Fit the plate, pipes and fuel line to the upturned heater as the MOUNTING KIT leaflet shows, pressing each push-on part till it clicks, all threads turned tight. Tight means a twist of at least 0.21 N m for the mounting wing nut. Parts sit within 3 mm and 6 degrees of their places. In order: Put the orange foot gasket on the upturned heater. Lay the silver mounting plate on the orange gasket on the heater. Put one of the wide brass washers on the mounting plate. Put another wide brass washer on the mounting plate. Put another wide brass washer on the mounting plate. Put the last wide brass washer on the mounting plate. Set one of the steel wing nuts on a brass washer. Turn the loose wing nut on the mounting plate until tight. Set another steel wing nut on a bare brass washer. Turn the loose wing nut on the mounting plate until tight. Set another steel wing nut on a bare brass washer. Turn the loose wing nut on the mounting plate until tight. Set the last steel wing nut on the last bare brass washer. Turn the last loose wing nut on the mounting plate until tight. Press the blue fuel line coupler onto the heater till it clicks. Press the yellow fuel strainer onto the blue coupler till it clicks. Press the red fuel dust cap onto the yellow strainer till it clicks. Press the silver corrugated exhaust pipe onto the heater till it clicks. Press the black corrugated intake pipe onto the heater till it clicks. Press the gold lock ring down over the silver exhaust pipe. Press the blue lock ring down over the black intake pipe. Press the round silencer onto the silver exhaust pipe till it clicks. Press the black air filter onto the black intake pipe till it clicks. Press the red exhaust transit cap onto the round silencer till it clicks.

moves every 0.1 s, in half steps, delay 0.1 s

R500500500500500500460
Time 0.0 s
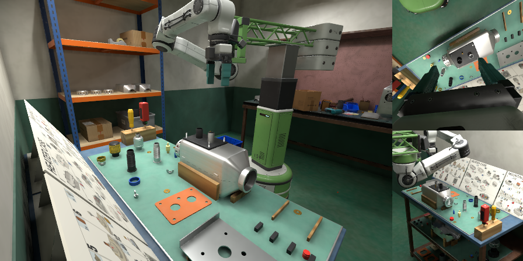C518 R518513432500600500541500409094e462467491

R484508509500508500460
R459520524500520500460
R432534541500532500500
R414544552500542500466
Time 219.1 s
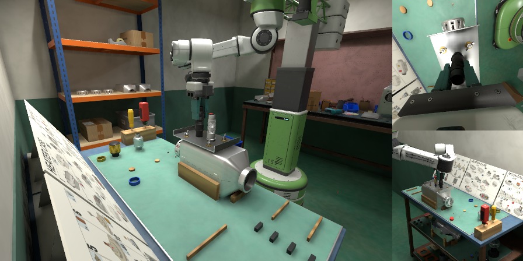C518 R503544425500600500574500567031e486486506

R500516500
R500532500
R500532500
R500522502
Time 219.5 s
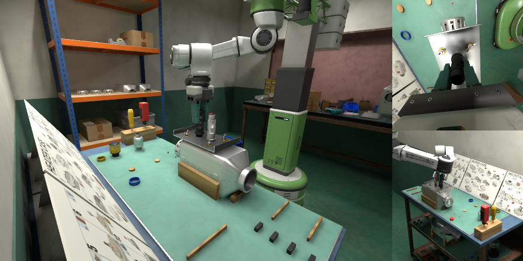C518 R503548425500600500574500567031e487489506

R500518500
R500524500
R500524500
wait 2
R500516500
R500508500
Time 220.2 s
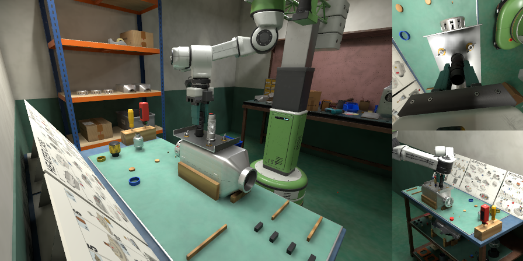C518 R503548425500600500574500568031e487489506

R500506500
hold
hold
R500506500500500500515
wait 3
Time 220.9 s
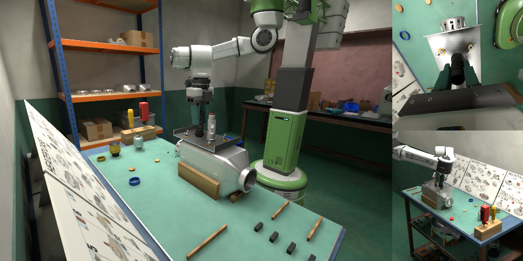C518 R503549425500600500574500568039e487489506

hold
hold
R502486500
R502464500
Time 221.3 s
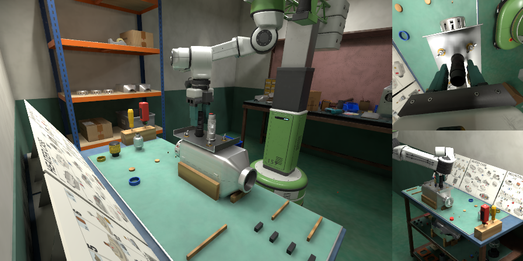C518 R503548425500600500574500567046e487489506

R500440500
R498426500
R500426500
R502440500
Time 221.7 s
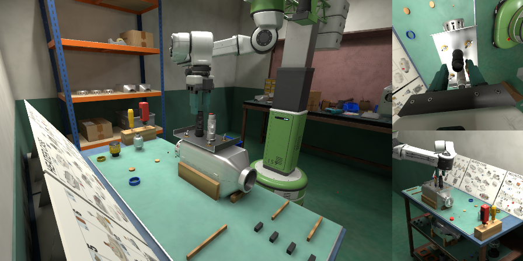C518 R503534425500600500574500567046e485481506

R502460500
hold
R500496500
hold
